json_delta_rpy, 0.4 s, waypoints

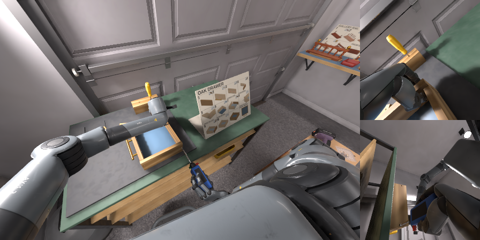R 257 -158 46, 98 18 3, -17 81 56, 34, tips 0 21 121, 25 67 123, 6 77 124, -14 68 120. L 658 -70 71, 2 0 -100, -100 -10 -2, 8, tips 17 -31 123, 24 -55 125, 6 -54 125, -13 -53 121. Base. Camera 125 -26 634, 62 -22 -75, -33 -94 0

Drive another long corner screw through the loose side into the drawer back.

{"right": {"position": {"x": 10.5, "y": 1.5, "z": 1.2}, "rotation": {"roll": 0.1, "pitch": 0.0, "yaw": 0.1}, "grip": 0.21, "thumb": {"thumb_x": 15.3, "thumb_y": 44.8, "thumb_z": -16.6}, "index": {"index_x": -2.4, "index_y": -22.9, "index_z": -8.9}, "middle": {"middle_x": 1.0, "middle_y": -15.8, "middle_z": -3.9}, "ring": {"ring_x": 0.0, "ring_y": -5.0, "ring_z": -0.8}}, "left": {"position": {"x": -3.3, "y": -2.7, "z": 1.0}, "rotation": {"roll": 0.0, "pitch": 0.3, "yaw": -0.1}, "grip": 0.00, "thumb": {"thumb_x": 6.2, "thumb_y": -43.4, "thumb_z": -23.6}, "index": {"index_x": -2.1, "index_y": 27.6, "index_z": -15.5}, "middle": {"middle_x": 0.0, "middle_y": 15.2, "middle_z": -8.2}, "ring": {"ring_x": 1.0, "ring_y": 10.5, "ring_z": -5.5}}}
